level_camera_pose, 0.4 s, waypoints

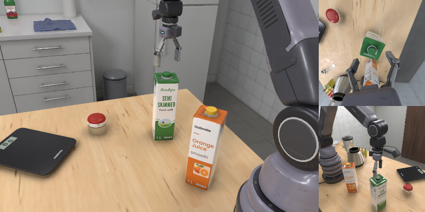R 39 286 755, 1 100 -1, 74 0 68, 71. Camera 1461, 3 51 86, 100 -5 0
R510572439501600499574500568071

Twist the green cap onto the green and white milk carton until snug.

R510559439501600499573500568092
